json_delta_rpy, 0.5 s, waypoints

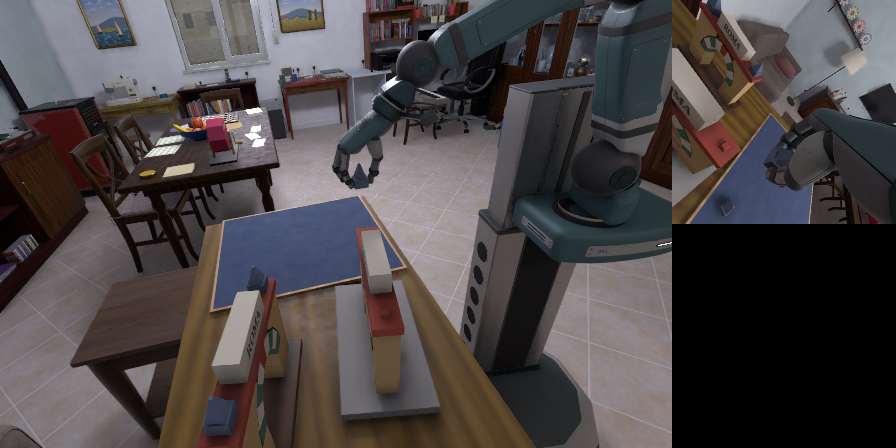R 24 -507 302, -15 -2 -99, 11 -99 0, 25, tips 15 25 124, 21 66 125, 4 66 125. Base. Camera 646 -588 589, -85 3 -53, 9 99 -9

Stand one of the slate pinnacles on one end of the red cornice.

{"arm": {"position": {"x": -0.5, "y": -0.1, "z": 0.1}, "rotation": {"roll": 0.0, "pitch": 0.1, "yaw": 0.0}, "grip": 0.11, "thumb": {"thumb_x": 1.0, "thumb_y": 11.5, "thumb_z": -2.9}, "index": {"index_x": -0.3, "index_y": -6.3, "index_z": -1.5}, "middle": {"middle_x": 0.1, "middle_y": -4.7, "middle_z": -1.7}}, "base": {"forward": 81.2, "left": -2.3, "turn_left": -3.5}}
